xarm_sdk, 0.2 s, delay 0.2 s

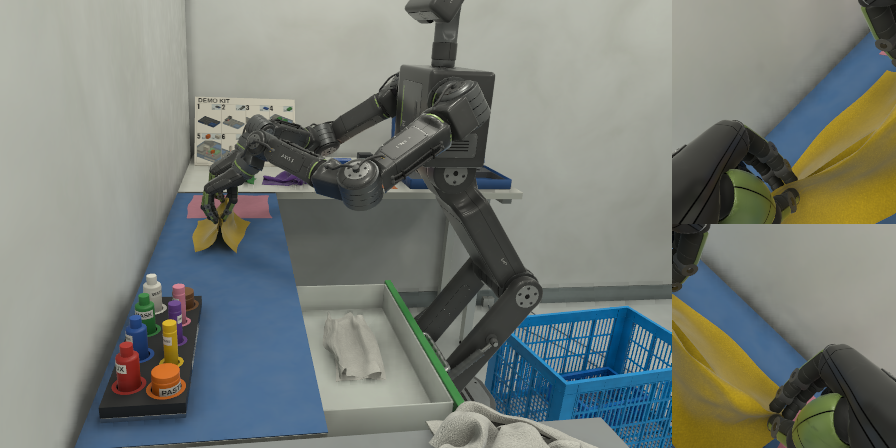R 596 -108 878, 1 1 -100, 99 16 1, 0, tips 15 39 123, 20 54 125, 4 54 125, -13 50 122, -27 51 109. L 602 70 877, 2 0 -100, -98 20 -2, 1, tips 16 -41 122, 20 -56 124, 4 -57 125, -13 -54 121, -28 -55 109. Base. Camera 558 1432 1321, -18 -93 -32, -98 17 5
right.set_servo_cartesian([596.0, -107.7, 877.5, 179.4, -0.3, 99.1])
right.set_gripper_position(0)
right.move_thumb(15.5, 39.1, 123.2)
right.move_index(20.3, 53.8, 125.0)
right.move_middle(3.6, 54.3, 125.1)
right.move_ring(-12.6, 49.8, 121.9)
right.move_little(-27.2, 51.4, 109.0)
left.set_servo_cartesian([601.8, 69.6, 877.0, -178.6, 0.4, -101.7])
left.set_gripper_position(4)
left.move_thumb(15.8, -41.2, 122.3)
left.move_index(20.5, -56.2, 124.5)
left.move_middle(4.0, -57.3, 124.5)
left.move_ring(-12.6, -53.5, 121.4)
left.move_little(-27.6, -55.3, 109.1)
base.move(0.0, 0.0, 0.0)

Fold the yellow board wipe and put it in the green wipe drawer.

right.set_servo_cartesian([594.7, -107.9, 909.3, 179.4, -0.4, 99.1])
right.move_thumb(15.8, 45.5, 121.1)
right.move_index(20.1, 50.3, 123.8)
right.move_middle(3.7, 52.9, 124.5)
right.move_ring(-12.6, 50.6, 122.0)
right.move_little(-27.1, 51.4, 109.0)
left.set_servo_cartesian([598.7, 70.1, 909.6, -178.6, 0.4, -101.8])
left.set_gripper_position(0)
left.move_thumb(16.1, -43.7, 121.6)
left.move_index(20.3, -53.6, 123.6)
left.move_middle(4.1, -57.0, 124.3)
left.move_ring(-12.6, -53.4, 121.4)
left.move_little(-27.5, -55.7, 109.1)
base.move(-0.1, 0.1, 0.0)
